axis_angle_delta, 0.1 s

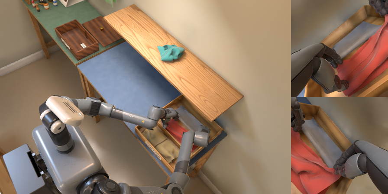R 726 -136 917, 3 2 -100, 90 44 3, 0, tips 16 43 124, 24 50 124, 6 50 126, -13 47 121. L 671 53 877, 11 -5 -99, -99 -1 -11, 44, tips 17 -16 123, 26 -77 125, 6 -77 124, -15 -77 121. Base. Camera 42 -456 2259, 36 44 -82, 82 -57 5

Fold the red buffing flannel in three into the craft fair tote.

right position: 0.6 -0.2 0.4; rotation: -0.04 0.00 -1.00 2.5; thumb: 0.6 3.3 -1.7; index: -0.1 -1.7 -0.9; middle: 0.0 -1.3 -0.7; ring: 0.0 0.0 0.0
left position: 0.0 0.0 0.0; gripper: 4.5; thumb: 0.0 0.0 0.0; index: 0.1 0.0 0.0; middle: 0.0 0.0 0.0; ring: 0.0 0.0 0.0
base: 0.0 0.0 0.0
